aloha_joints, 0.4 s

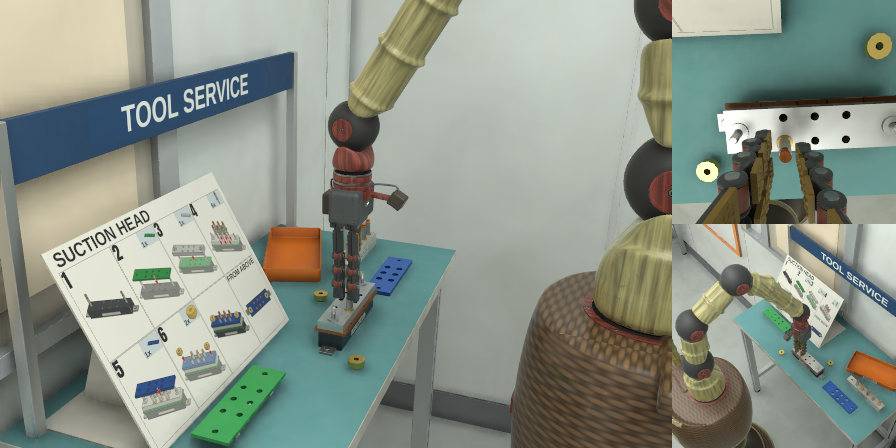R joints 3 7 40 101 -1 32 -9, 507 -27 97, 0 -1 -100, 11 -99 1, 21. Torso joints 251. Base. Camera 45 985 605, 41 -85 -34, -90 -44 3
[0.057, 0.126, 0.698, 1.761, -0.010, 0.557, -0.161, 0.16, 0.251, 0.000, 0.000, 0.000]

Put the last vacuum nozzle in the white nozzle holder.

[0.060, 0.142, 0.710, 1.757, 0.000, 0.534, -0.172, 0.16, 0.251, 0.000, 0.000, 0.000]
